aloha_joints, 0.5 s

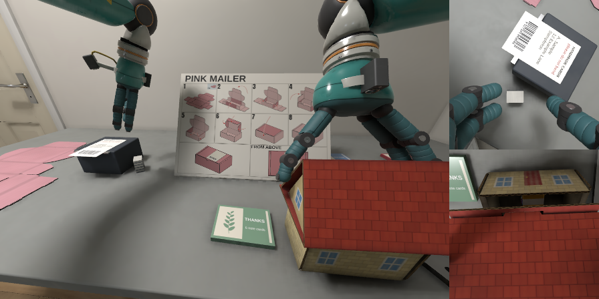R joints 90 51 -75 95 -66 98 -28, 376 -138 932, -49 -1 -87, 3 -100 -1, 126, tips 0 -85 140, 12 84 141, -12 85 139. L joints 99 54 -86 72 -92 97 68, 558 310 951, -9 34 -94, 87 49 10, 46, tips 0 32 146, 12 -31 147, -12 -31 147. Torso joints 467. Base. Head 6 25. Camera 199 9 1049, 90 9 -42, 10 -99 0
[1.723, 0.949, -1.505, 1.261, -1.610, 1.694, 1.187, 0.36, 0.000, 0.032, 0.146, 0.012, -0.031, 0.147, -0.012, -0.031, 0.147, 1.566, 0.897, -1.310, 1.666, -1.146, 1.707, -0.496, 1.00, 0.000, -0.085, 0.140, 0.012, 0.084, 0.141, -0.012, 0.085, 0.139, 0.467, 0.000, 0.000, 0.000, 0.104, 0.437]

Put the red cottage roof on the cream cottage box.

[1.678, 0.904, -1.517, 1.238, -1.634, 1.649, 1.209, 0.36, 0.000, 0.032, 0.146, 0.012, -0.031, 0.147, -0.012, -0.031, 0.147, 1.566, 0.897, -1.310, 1.664, -1.146, 1.708, -0.497, 1.00, 0.000, -0.075, 0.145, 0.012, 0.078, 0.143, -0.012, 0.076, 0.144, 0.467, 0.000, 0.000, 0.000, 0.104, 0.437]
